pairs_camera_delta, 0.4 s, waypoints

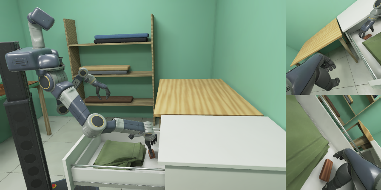R 52 346 1219, 23 92 32, -3 -32 95, 96, tips 15 -12 123, 21 102 126, 4 106 126, -13 107 122, -28 103 103. L -297 22 1441, 9 95 31, -98 13 -12, 31, tips 15 -24 124, 21 -70 125, 4 -70 125, -13 -71 122, -28 -73 109. Base. Camera 747, -4 -95 -30

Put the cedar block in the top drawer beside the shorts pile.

R: position x=-1 y=+32 z=+10 rotation rx=+0.1 ry=-2.7 rz=-1.0 thumb thumb_x=+0 thumb_y=+0 thumb_z=+1 index index_x=+0 index_y=+4 index_z=-2 middle middle_x=+0 middle_y=+0 middle_z=+0 ring ring_x=+0 ring_y=+0 ring_z=+0 little little_x=+0 little_y=+2 little_z=+0 | L: position x=+0 y=+0 z=+0 grip=-1 thumb thumb_x=+0 thumb_y=+0 thumb_z=+0 index index_x=+0 index_y=+0 index_z=+0 middle middle_x=+1 middle_y=-1 middle_z=+0 ring ring_x=+0 ring_y=+0 ring_z=+0 little little_x=+0 little_y=+0 little_z=+0 | base forward=+0 left=+0 turn_left=+0.0
